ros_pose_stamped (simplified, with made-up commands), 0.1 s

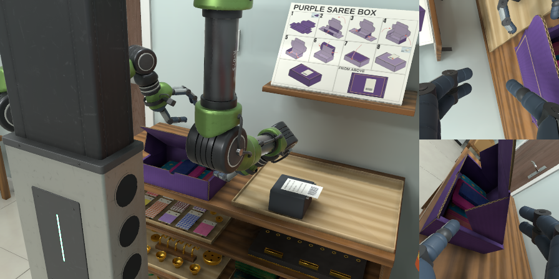R 418 -65 142, 32 89 -32, 61 6 79, 80, tips 0 -49 146, 12 48 147, -12 48 147. L 409 54 289, 74 -43 -52, -43 29 -86, 45, tips 0 32 146, 12 -30 147, -12 -31 147. Base. Camera -617 -543 715, 82 41 -41, 46 -89 3
right_pose: {position: {x: 0.4183, y: -0.0649, z: 0.1422}, orientation: {x: -0.362, y: -0.726, z: -0.581, w: 0.069}}
right_gripper: {position: 0.0800}
right_thumb: {thumb_x: 0.0000, thumb_y: -0.0490, thumb_z: 0.1459}
right_index: {index_x: 0.0115, index_y: 0.0479, index_z: 0.1466}
right_middle: {middle_x: -0.0115, middle_y: 0.0483, middle_z: 0.1467}
left_pose: {position: {x: 0.4091, y: 0.0535, z: 0.2892}, orientation: {x: -0.423, y: 0.761, z: -0.422, w: 0.252}}
left_gripper: {position: 0.0453}
left_thumb: {thumb_x: 0.0000, thumb_y: 0.0317, thumb_z: 0.1455}
left_index: {index_x: 0.0115, index_y: -0.0304, index_z: 0.1469}
left_middle: {middle_x: -0.0115, middle_y: -0.0308, middle_z: 0.1468}
base: {forward: 0.0000, left: 0.0000, turn_left: 0.000}

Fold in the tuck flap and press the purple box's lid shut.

right_pose: {position: {x: 0.4174, y: -0.0648, z: 0.1419}, orientation: {x: -0.362, y: -0.725, z: -0.583, w: 0.071}}
right_gripper: {position: 0.0803}
right_thumb: {thumb_x: 0.0000, thumb_y: -0.0483, thumb_z: 0.1458}
right_index: {index_x: 0.0115, index_y: 0.0486, index_z: 0.1465}
right_middle: {middle_x: -0.0115, middle_y: 0.0488, middle_z: 0.1466}
left_pose: {position: {x: 0.4067, y: 0.0488, z: 0.2911}, orientation: {x: -0.425, y: 0.754, z: -0.436, w: 0.245}}
left_gripper: {position: 0.0451}
left_thumb: {thumb_x: 0.0000, thumb_y: 0.0322, thumb_z: 0.1452}
left_index: {index_x: 0.0115, index_y: -0.0306, index_z: 0.1470}
left_middle: {middle_x: -0.0115, middle_y: -0.0309, middle_z: 0.1467}
